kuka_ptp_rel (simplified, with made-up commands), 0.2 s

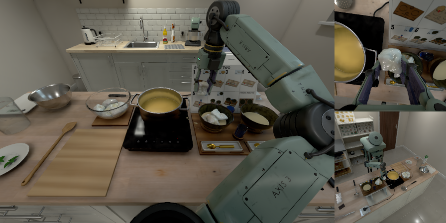R joints 64 110 -65 84 -71 111 22, 714 -153 198, 8 4 -100, 11 -99 -3, 43. Torso joints 619. Base. Head 0 40. Camera 241 0 458, 76 0 -64, 0 -100 0

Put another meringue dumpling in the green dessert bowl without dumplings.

PTP_REL {A1 4.48, A2 0.96, A3 -2.76, A4 -1.63, A5 0.97, A6 -1.05, A7 -6.52}
GRIP(42.5)
